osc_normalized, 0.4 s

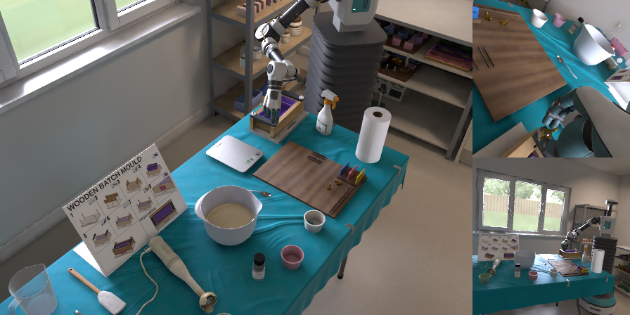R 424 -474 122, 0 0 -100, 95 -31 0, 16, tips 13 31 125, 23 61 125, 7 63 126, -10 40 66, -22 39 60. Base. Camera 2090 -914 1434, -73 11 -67, 15 99 0

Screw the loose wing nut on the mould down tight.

[0.008, -0.001, -0.005, -0.006, -0.003, -0.445, 0.98, 0.004, 0.008, -0.006, 0.000, 0.000, 0.000, -0.002, -0.006, -0.003, 0.000, 0.000, 0.000, 0.000, 0.000, 0.000, 0.000, 0.000, 0.000]
